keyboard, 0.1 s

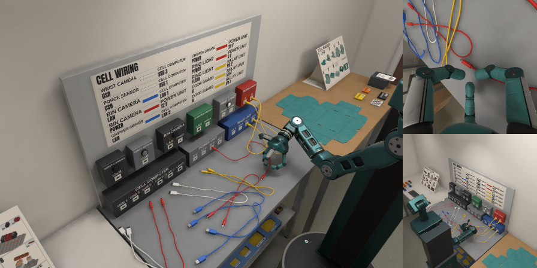R 321 931 962, -39 83 -40, 58 56 59, 21, tips 0 -19 136, 16 9 137, -16 9 136. Base. Camera 976, 1 61 79, 100 -1 0

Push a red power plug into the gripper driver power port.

> f2
